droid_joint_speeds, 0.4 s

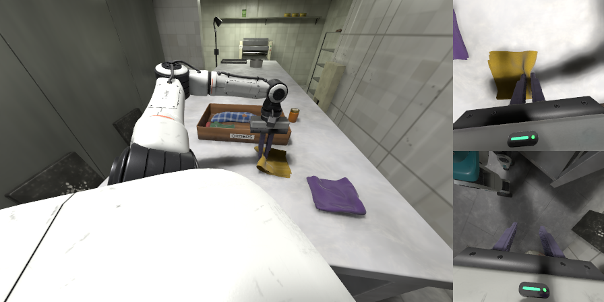R joints 112 70 -91 131 108 -100 -28, 320 -275 129, 0 0 -100, 100 0 0, 61. L joints -25 101 20 99 99 -82 -99, 391 496 43, 0 0 -100, -92 38 0, 12. Torso joints 401. Base. Head 72 38. Camera 97 82 443, 24 75 -62, 95 -31 0

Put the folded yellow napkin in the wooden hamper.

[0.00, 0.00, 0.00, 0.00, 0.00, 0.00, 0.00, 0.52, 0.27, 0.04, 0.05, -0.01, 0.06, -0.31, 0.13, 0.92, 0.000, 0.000, 0.000, 0.000, 0.00, 0.00]
